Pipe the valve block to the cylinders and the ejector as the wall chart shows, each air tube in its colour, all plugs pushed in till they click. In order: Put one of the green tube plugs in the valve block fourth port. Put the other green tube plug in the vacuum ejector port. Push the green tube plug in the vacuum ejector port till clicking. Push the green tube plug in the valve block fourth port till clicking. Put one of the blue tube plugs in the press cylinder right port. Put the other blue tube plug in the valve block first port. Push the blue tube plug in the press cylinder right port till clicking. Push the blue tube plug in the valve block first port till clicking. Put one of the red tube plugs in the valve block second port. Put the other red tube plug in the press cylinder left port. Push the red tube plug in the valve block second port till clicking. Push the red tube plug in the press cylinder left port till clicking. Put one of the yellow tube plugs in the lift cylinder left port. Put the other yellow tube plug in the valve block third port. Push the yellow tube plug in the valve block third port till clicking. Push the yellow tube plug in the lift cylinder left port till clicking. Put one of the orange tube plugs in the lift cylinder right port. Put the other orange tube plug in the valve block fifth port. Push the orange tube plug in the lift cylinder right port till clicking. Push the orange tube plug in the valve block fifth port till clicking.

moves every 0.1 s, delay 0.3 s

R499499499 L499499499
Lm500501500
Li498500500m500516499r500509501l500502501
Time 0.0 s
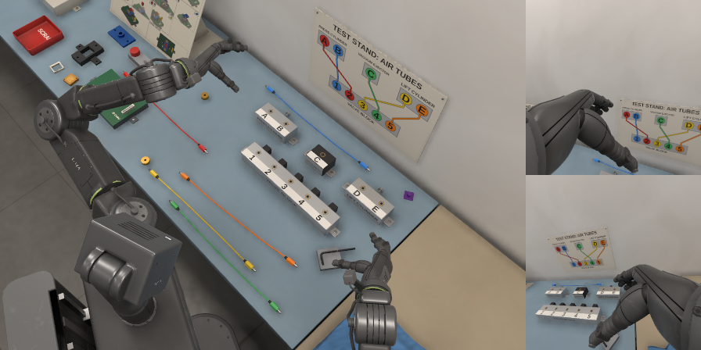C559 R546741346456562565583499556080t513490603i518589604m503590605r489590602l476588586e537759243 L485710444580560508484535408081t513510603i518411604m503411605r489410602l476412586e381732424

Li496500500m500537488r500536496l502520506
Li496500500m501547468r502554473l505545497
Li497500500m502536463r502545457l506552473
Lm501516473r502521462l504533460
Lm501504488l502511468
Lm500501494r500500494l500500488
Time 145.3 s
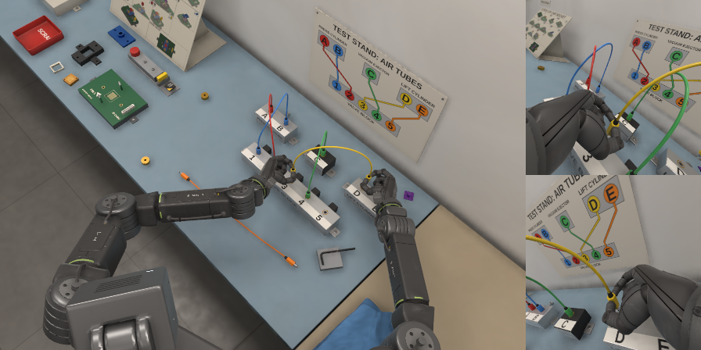C559 R567784416440546566574500567003t515528590i516550591m505537554r492536548l482534544e568751298 L519784421587545519521500402003t513472590i515451592m506463555r491464548l482465544e412766378

R507519489499501499500 L507517492500501500500
R508525489496501497500 L508523491498501501500
R506522492493501495500 L506521493496501502500
R502514496494501495500 L502514496496500502500
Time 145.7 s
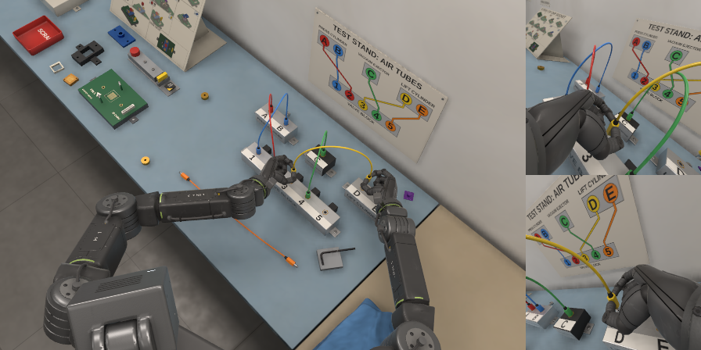C559 R567785415440546566574500567003t515528590i516550591m505537554r492536548l482534544e568752297 L520785421587545519521500402003t513472590i515451592m506463555r491464548l482465544e412766377

hold
L499502499
hold
hold
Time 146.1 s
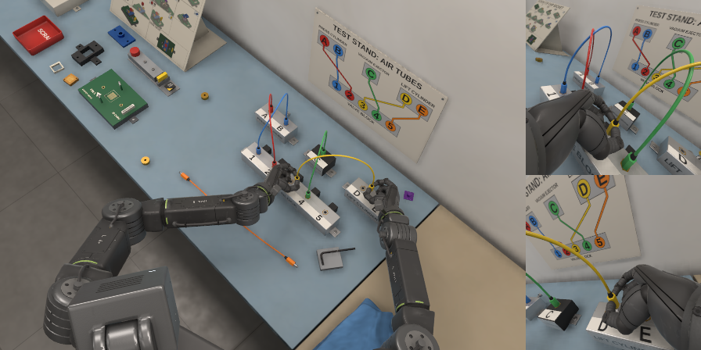C559 R570793413443551564575501567003t515528590i516550591m505537554r492536548l482534544e568753297 L522792419587547517520497402003t513472590i515451592m506463555r491464548l482465544e415769376

Lt502497499i501504498
R498500498 L499500500499500500500
R498502498499500501500 L499502500498500499500
R498504498 L499503500
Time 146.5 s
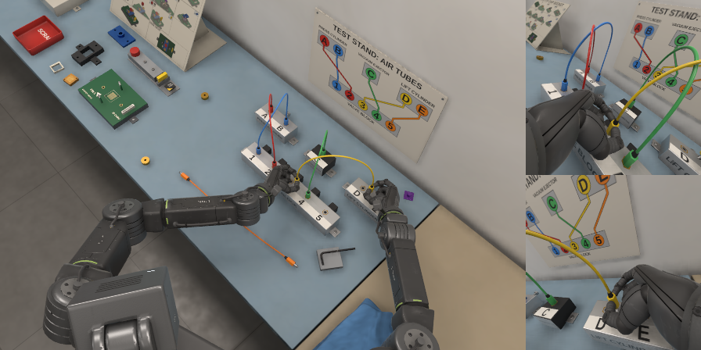C559 R570793413444553563575500566003t515528590i516550591m505537554r492536548l482534544e568753297 L522793419586548516521496402003t513472590i515451592m506463555r491464548l482465544e415769375

R498504499 L499504500
R498504499 L499504499
R498504499 L500504499
R498503499498500498500 L500503499499501503500
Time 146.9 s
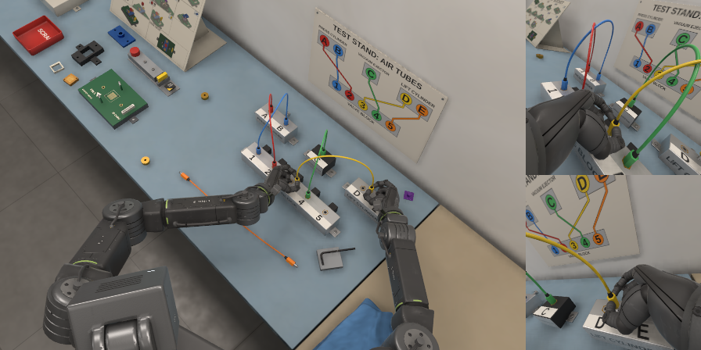C559 R570794413443553563575501566003t515528590i516550591m505537554r492536548l482534544e568753297 L522793419587548516520495402003t515473591i516451591m506463555r491464548l482465544e415769375

R497502499494500495500t501504499i500496499 L499502499498501509500e506488507
R498501499491500492500t501505498 L499501500497501514500
R498500500489500491500i500495498m500500499l500501499 L499501500496501517500t499495498
R498501499489500490500r499501499 L500500500496501518500
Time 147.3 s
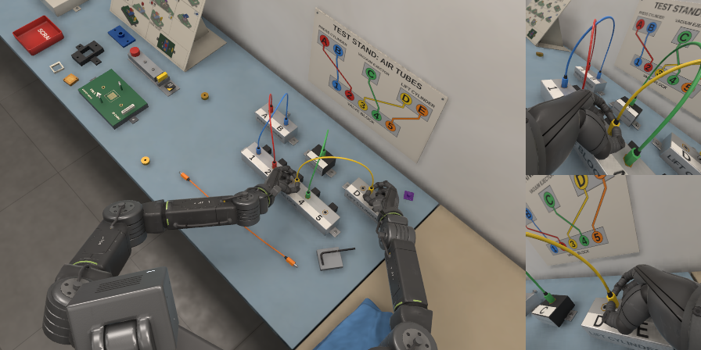C559 R570795413443553563575502566003t515528590i516550591m505537554r492536548l482534544e568754298 L522795419586548515520494402003t515473591i516451591m506463555r491464548l482465544e415770375

R499500499488500490500t500506498 L500500500496501519500
R499500499490500491500i501494497 L500500500497501516500
Rt499507497i501494497 L500499499498501511500t500497499
Rt499508497i501493497
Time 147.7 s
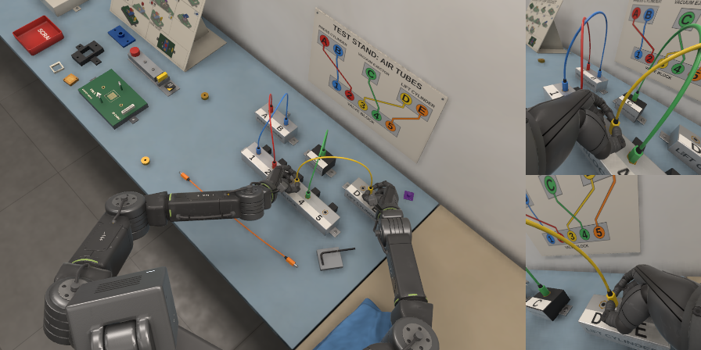C559 R570796412449565556575502566003t516528590i515550591m505537554r492536548l482535543e568750299 L522795419577562512520494402003t515473591i516451591m506463555r491464548l482465544e418764378

R500500499t499508496 Lt500496498
Rm500500499
hold
Lt500497499
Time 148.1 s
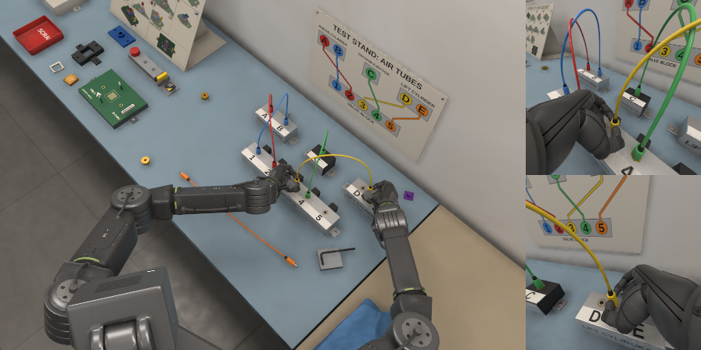C559 R570796412454573551575502566002t516528590i515549591m505537553r491536547l482535543e568748301 L522796419568573510520494402003t515472590i516451591m506463555r491464548l482465544e422761380

R499498499 L500498500
R499496499 L500496500
R499494499t499507497 L500494500
R499492499t499504498i501496498 L499492499
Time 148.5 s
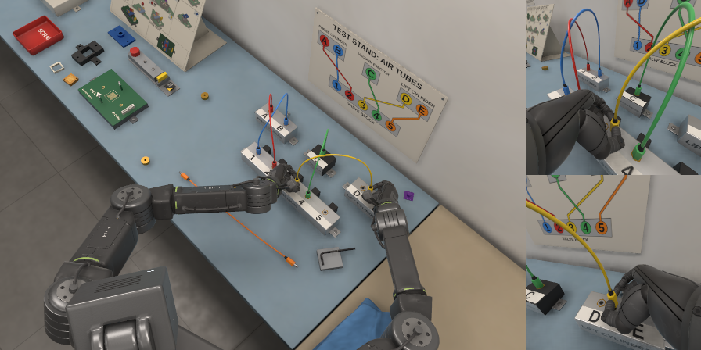C559 R570796412454573550575502566002t516528590i515549591m505537552r491536547l482535543e568748301 L522796419567573509520494402003t515472590i516451591m506463555r491464548l482465544e422760380

Rt499503499i500497499m500500501
Rr500499501l500500501
R498498499m500500502
Rl500499501
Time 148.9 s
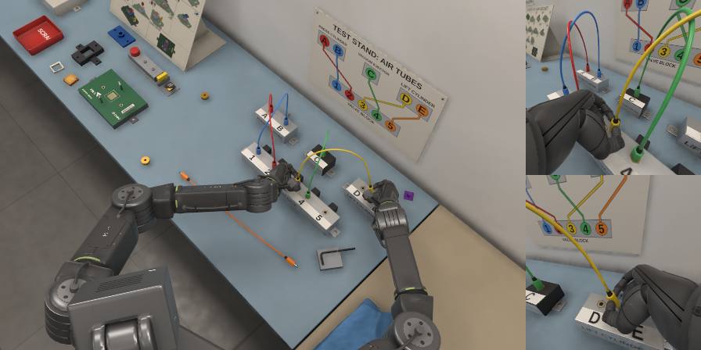C559 R570795412454573550575502566002t515529590i515549591m505537552r491536547l482535543e568747301 L522794419567573509520494402003t515472590i516451591m506463555r491464548l482465544e422760380

hold
hold
R499499499503500503500 L499500499501500498500
R500499499505500506500 L499501499503500496500
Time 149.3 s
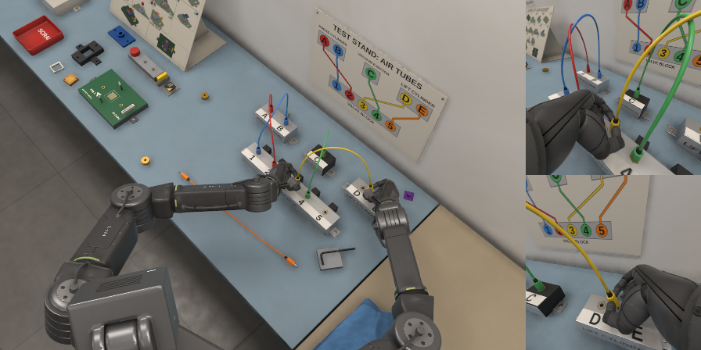C559 R570794412454573550575502566003t514528590i515550591m505537554r491535548l482535544e568747301 L522794419567573509520494402003t515472590i516451591m506463555r491464548l482465544e422760380

R500500499507500508500 L499502499504500495500e497503499
R500500499508500509500 L499502499504500495500
R499501499509500510500 L499501499504500495500
R499501499509500510500 L499502499504500495500
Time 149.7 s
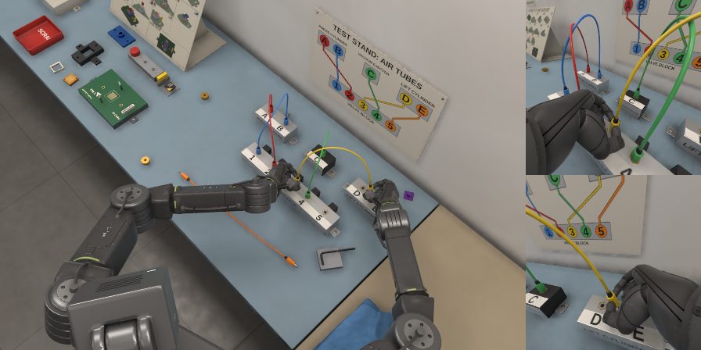C559 R570794413451570553575503566003t514528590i515550591m505537554r491535548l481534544e568747300 L522794419569572511520495402003t515472590i516451591m506463555r491464548l482465544e421760380

R499500499509500510500 L499502499504500495500
R498500499509500509500 L499502499504500495500
R499500499506500507500
hold
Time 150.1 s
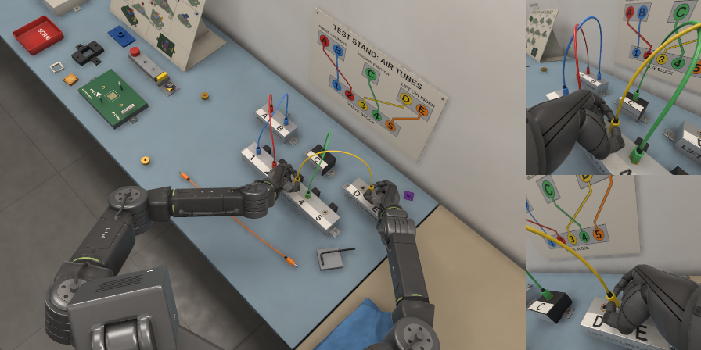C559 R570795413444559558574505567003t514528590i515550591m505537554r491535548l481534544e568750299 L522795419573567514520499402003t515472590i516451591m506463555r491464548l482465544e420762379

hold
hold
hold
hold
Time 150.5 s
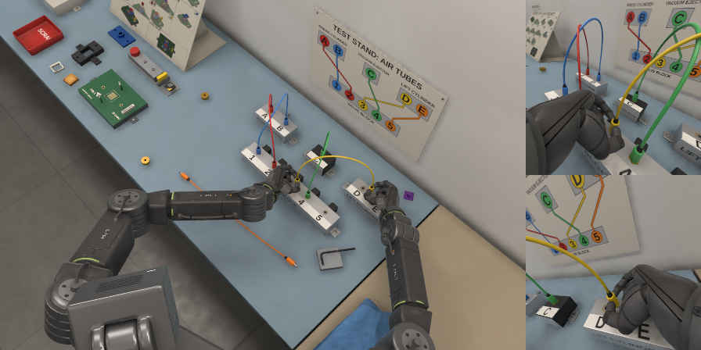C559 R570795413440551562574506567003t514528590i515550591m505537554r491535548l481534544e567755298 L522795419575564516520501402003t515472590i516451591m506463555r491464548l482465544e419763379

R498499498 L499499500499500500500
R497500498498500501500 L498499500497500501500
R498501498 L498500500
R498502498 L499502500
R498503498 L499504500
R498503498 L499504499
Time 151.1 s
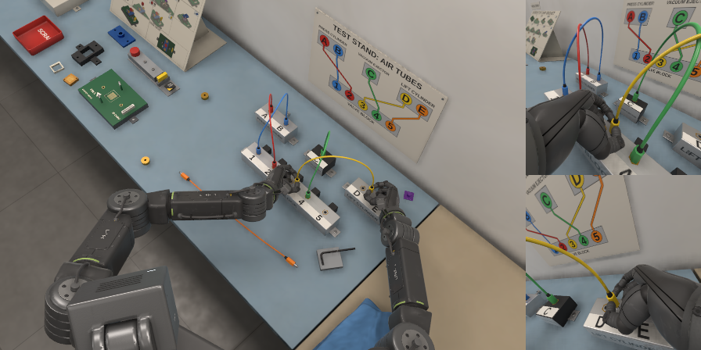C559 R570795413439550562574507567003t514528590i515550591m505537554r491535548l481534544e567755298 L522795419575564515520500402003t515472590i516451591m506463555r491464548l482465544e419763379

R498503499t501504498i501496498 L499504499t500496498
Rt501505498i501495498m500500499 Lt500495498i500504498
Rt501506497i501494497r500501499l500501499 Lt500494498i500505498m500499499r500500499l500500499
Rt500507497 Lt500493497i500506497
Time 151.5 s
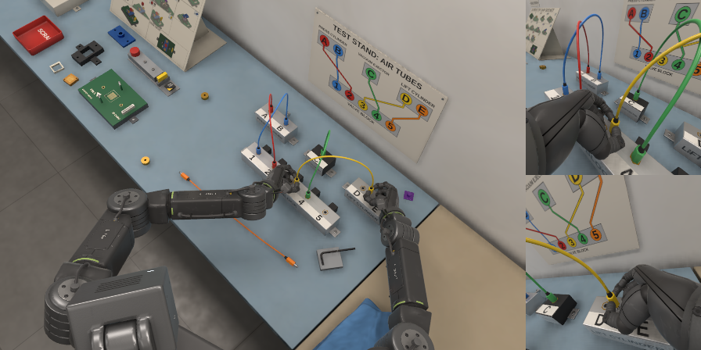C559 R570796412439551561574508567003t514528590i515550591m505537554r491535548l482534544e566755298 L522796419575565514520499402003t515472590i516451591m506463555r491464548l482465544e419763379

Rt500508496i501493496 Li501507497
Rm500500499 Lt500492497i501508496m500500499
hold
R498500499 L500499499
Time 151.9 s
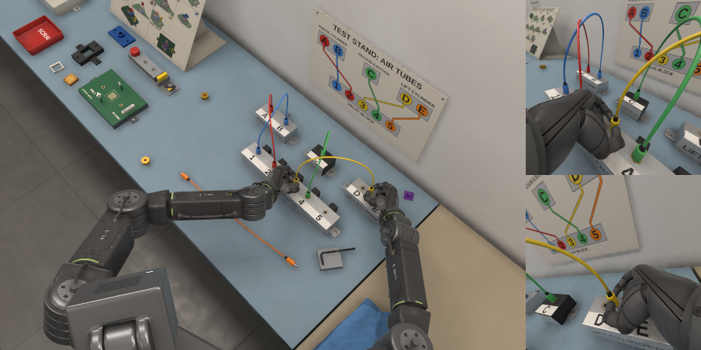C559 R570796413439551561574508567002t515528590i515549591m505537554r491536548l482535543e566755298 L521796419575565514520499402003t515472590i515451591m506462554r491464548l482465543e419764378

R498497499 L500496499
R498495499 L500494499
R498494499 L500493499t501493497i502506497
R498494498t501507497i501494497r500500499 L499494499t501496498i501504498
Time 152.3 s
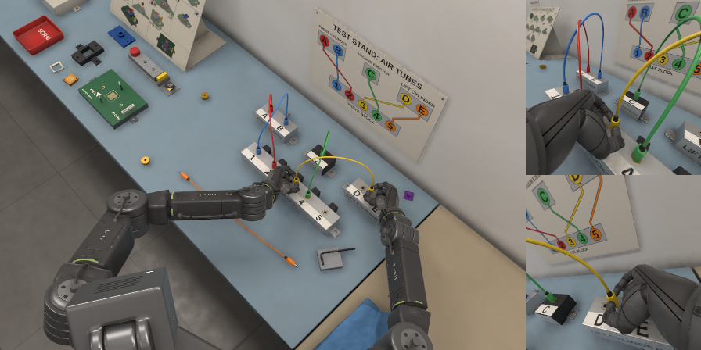C559 R570796413439551561574508567002t515528590i515549591m505537553r491536547l482535543e566755298 L521796419575565514520498402003t515472590i515451591m506462553r491464548l482465543e419764378

Rt501504499i501496499 Lt501497498i501503498
Rt500503499i500497499m500500501r500499500 Lt500497499m500500501
Rr500500501 Lr500500501l500500501
Rl501499501
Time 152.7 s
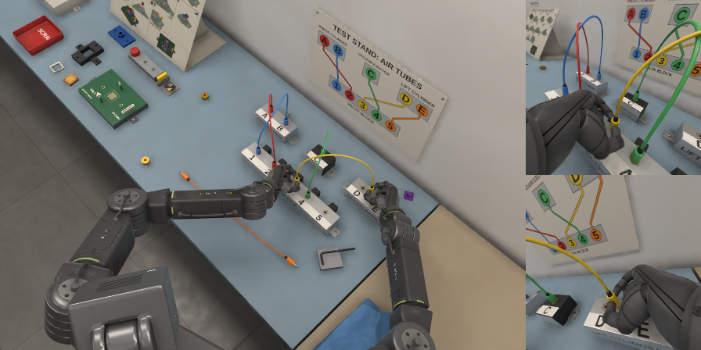C559 R570795413439551561574508567002t514528590i515549591m505537553r491536547l482535543e567755298 L522795419575565514520498402002t514472590i516451591m506462553r491464548l482465543e419763379

Rm500500501r500500501
R498499499501500500500 L499500499
R498500500503500500500 L499502499501500501500
L500503499
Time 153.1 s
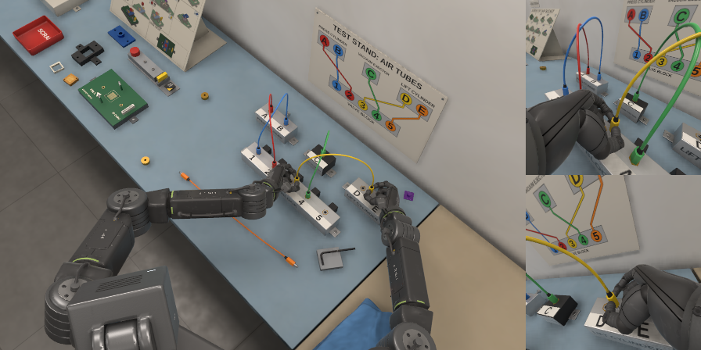C559 R570794413439551561574508567002t514528590i515549591m505537553r492536548l482535543e567754298 L522794419575565514520498402003t514472590i516451591m506462554r491464548l481465544e419763379

L500504499
R499501499 L500503499
R499502499 L499503499
R499503499 L499504499
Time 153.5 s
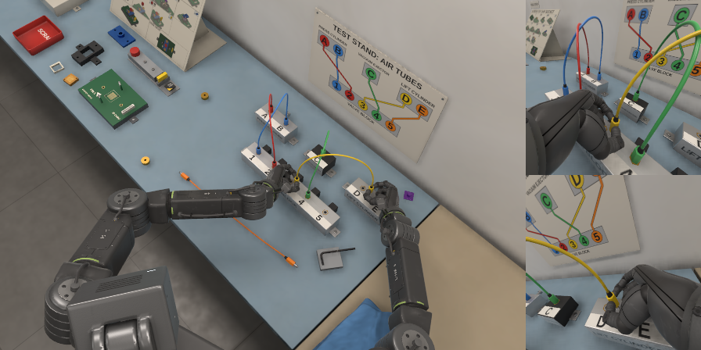C559 R570795413439549562574507567002t514528590i515549591m505537554r492536548l482534544e567756298 L522795419574566514520499402003t514472590i516451591m506462554r491464548l481465544e419763379

R498504499 L499504499
Rt501504498i501496498 L499504499
R498503499t501505498i501495498r500500499 Lt500496498i500504498
R498503499t500506497i501495497m500500499l499501500 Lt500495498i500505498r500500499l501500499
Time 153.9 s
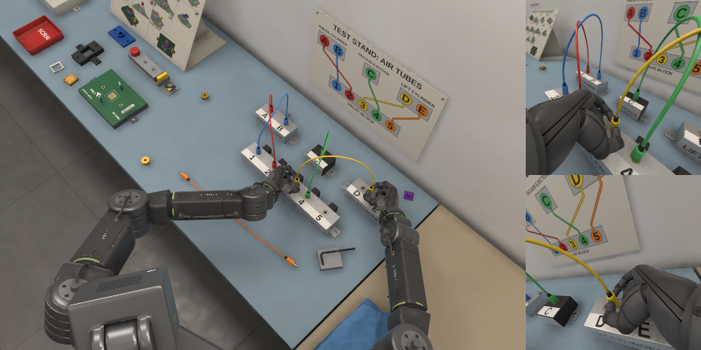C559 R570795413439549562574506567002t514528590i515549591m505537554r492536548l482534544e566756298 L522796419574566515520500402003t514472590i516451591m506462554r491464548l481465544e419764378

Rt500507497i501494497r500501499 Lt501494498i501506498m500500499
Rt500508496i501493497l499501500 Lt501493497i501506497l500500499
L500502500i502507497
R498502499t501509496 L500501500t500492496i501508496
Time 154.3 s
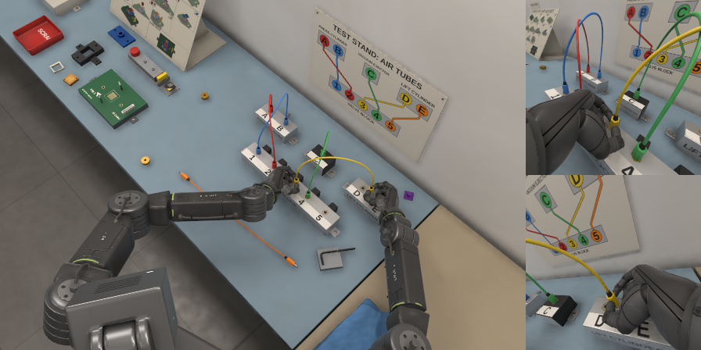C559 R570796413439550562574506567002t515528590i515549591m505537554r492535548l483534543e566757298 L522797419574566515520500402003t514472590i515451591m506462554r491464548l482465544e419764378

R498500499i501492496 L500499500r500499499
R498498499 L500497500t500492497
R498496499 L500495500
R498494499501500501500 L500493499t500493497i501506497
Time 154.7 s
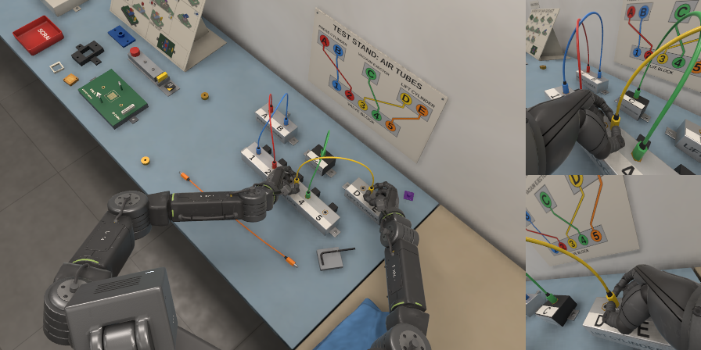C559 R570796413440550562574506567002t515528590i515549591m505537553r492536547l482535543e566757298 L522797419574566515520500402003t515472590i516451591m506462553r491464548l481465543e419764378

R498494498 L499494499t501496498i501504498
R498495498t500506497i501495497m500501499 Lt501497499i501503498r500501501
Rt500504498i501497498 Lm500500501l501500501
Rm500500501r500499500 Lt500497499
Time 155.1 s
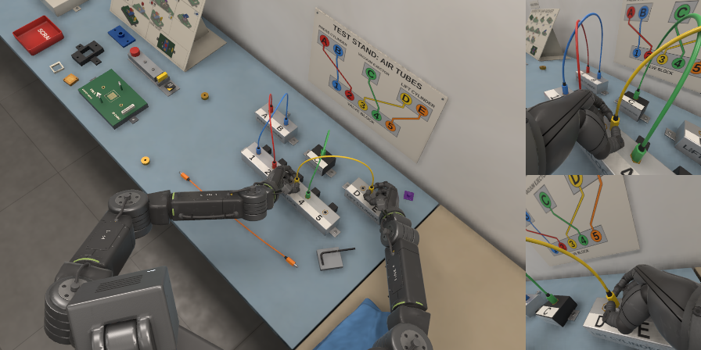C559 R570795413439549562574506567002t515529590i515549591m505537553r492536547l482535543e566756298 L522796419574566514520499402003t514472590i515451591m506462553r492463547l481465543e419764378

Ri501496499r500499501l501499501 Lr500500501
hold
R498499499 L499500499
R498500499502500500500 L499502499501500502500
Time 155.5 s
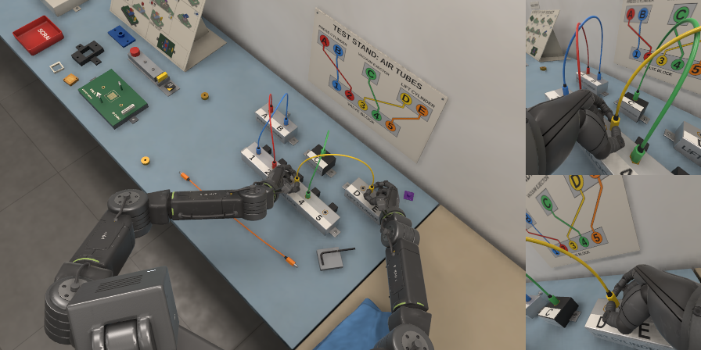C559 R570794413439549562574506567003t515528590i515550591m505538553r492536547l481535543e567756297 L522795419574566514520499402003t515472590i516451591m506462554r492464548l482465544e419764378

R498502499503500500500 L499504499502500503500e504498501
R498504499 L500504499e504498501
R498504499 L500504499
R498504499i500496498m500500501 L499504499
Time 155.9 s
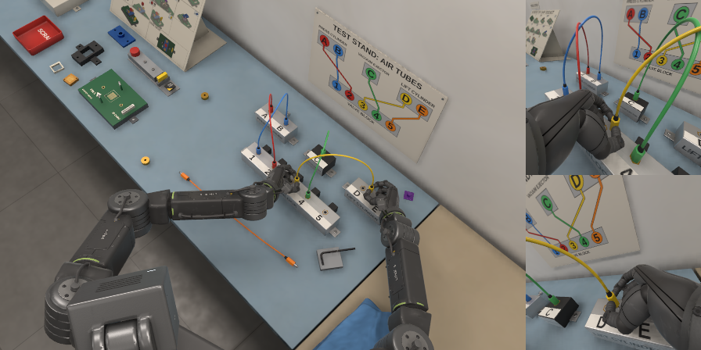C559 R570794413439548563574506567002t515528590i516549592m505538554r492535548l482534544e566756297 L522796419574566515520500402003t514472590i516451591m506462554r492464549l482465544e419764378

R498505499t500505498i500495498 L499504500
Rt500506497i501494497m500500499r500501499l499501500 L499504500m500500501
Rt500507497i501493497 Lt500496498i500504498
Rt501508496i502493496l499501500 Lt500495498i500505498m500500499r500500499
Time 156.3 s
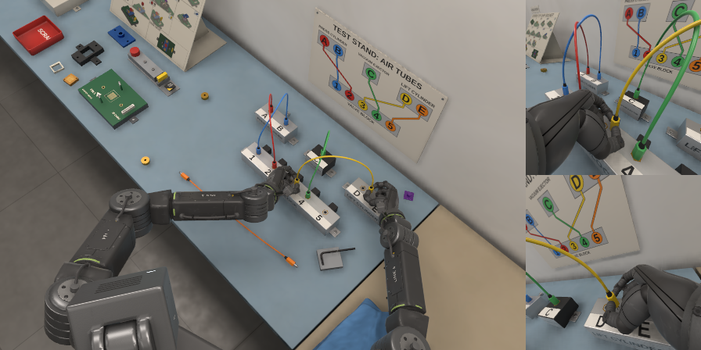C559 R570795413439547564574504567002t515528590i516549592m505538554r492535548l483534544e566758297 L522797419572567516520502402003t515472590i516451591m506462554r492464549l482465544e420763379

Rt501509496i502492496 Lt500494498i501506498l500500499
Rr499500499 Lt500493497i501507497
Lt500492497i501508496
R497502499i500492496 L500501500r500499499
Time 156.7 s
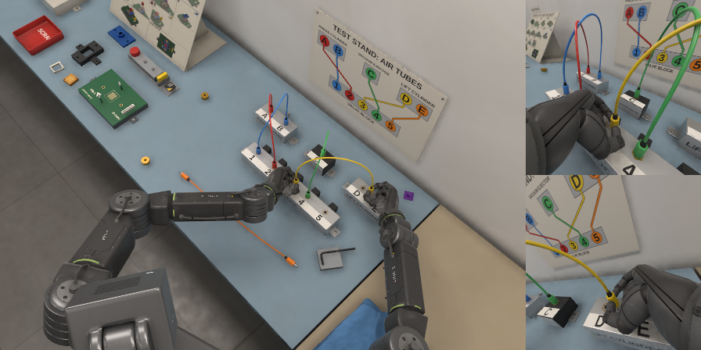C559 R570796413440548564574504567002t514528590i515549592m505538553r492536548l482535543e565759298 L521797419572567516520502402003t515472590i515451591m505462554r492464548l482465544e420764378

R497500499 L500499500
R497498499 L500497500
R498496499 L500494500
R498495499 L500494500t500494498i501507497
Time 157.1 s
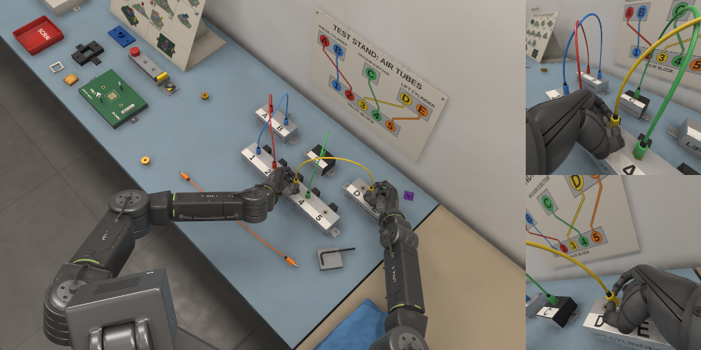C559 R570796413440548564574504567002t514529590i516549591m505538553r491536547l482535542e565758298 L521797419572567516520502402003t515472590i515451591m506462553r492464547l482465543e420764378

Lt500496499i501504498
Rt500506497i501495497m500500499 L499496499t500497499r500501500
Rt500503498i501497498 Lm500500501r500501501l500500501
Rm500500501r500500501
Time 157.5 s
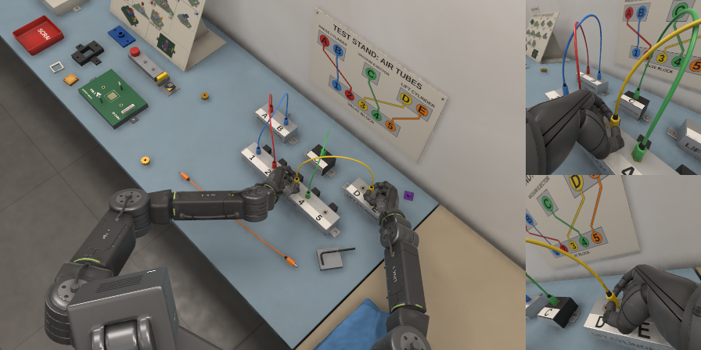C559 R570795413439548564574505567002t514529590i515549591m505538553r491536547l482535543e566758297 L522796419572568516520501402002t514472590i515451591m506462553r492463547l482465543e420763379

R498498499l501499501
hold
L499500499
hold
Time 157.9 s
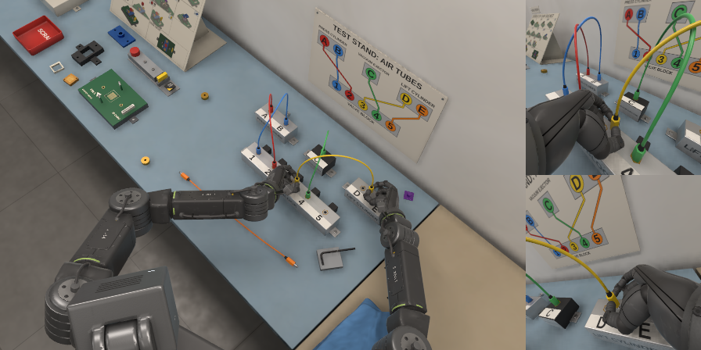C559 R570795413439547564574505567002t514528590i516549591m505538553r491536547l481535543e566758297 L522796419572568516520502402003t514472591i516451591m506462554r492464548l482465544e420763379

hold
R499499499499500502500 L499501499498500501500
R499500498498500503500 L499503499497500501500
R499502498498500503500 L499504499497500501500
R499503499 L499504499
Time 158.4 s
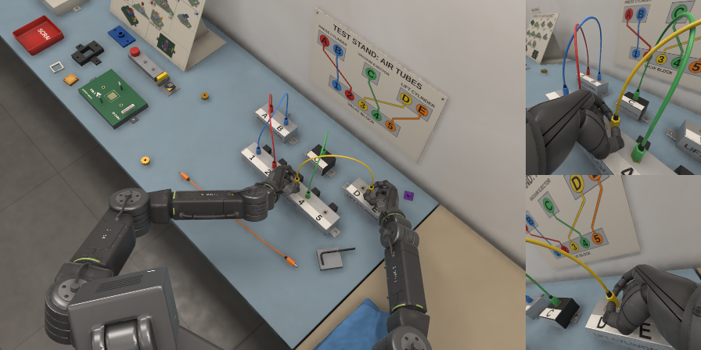C559 R570794413439547564574505567003t514528590i516549591m505538554r491536548l482534544e566758297 L522796419572568516520501402003t514472591i516451591m506462554r492464548l482465544e420763379

R498504499t501505499m500500501 L499504499
R498505499t501505498i500495498 L499504500
Rt501506498m500500499 L499504500
Rt501507497i501494497r500500499l499501500 Lt500496498
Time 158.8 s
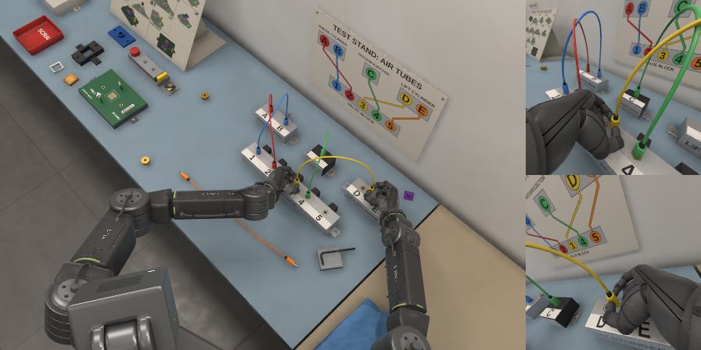C559 R570795413438546563574508567002t514528590i516549591m505538554r491536548l482534544e566758297 L522797419571569514520499402003t514472591i516451591m506462554r492464548l482465544e420763379

Rt501508497i502493497 L500503500t500495498i500505498
Rt501509496i502492496l499501500 Li501506497m500500499l500500499
Ri501492496 Lt500493497r500499499
Li501507496
